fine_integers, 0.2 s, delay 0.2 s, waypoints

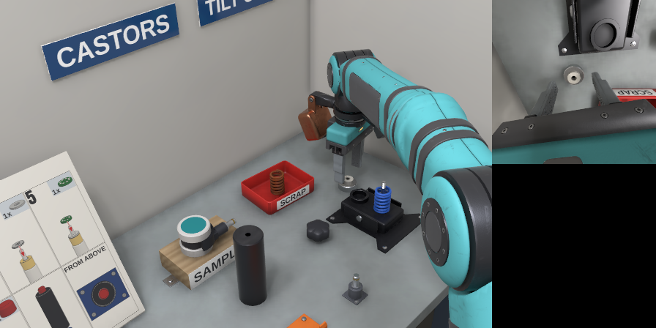R 655 -614 48, 0 0 -100, 0 100 0, 61. Camera 183 245 722, 55 -62 -56, -78 -63 -7
65524,-61353,4827,45,31400,-33,6087

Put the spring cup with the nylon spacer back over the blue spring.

65523,-61359,1427,233,31397,-7,5487
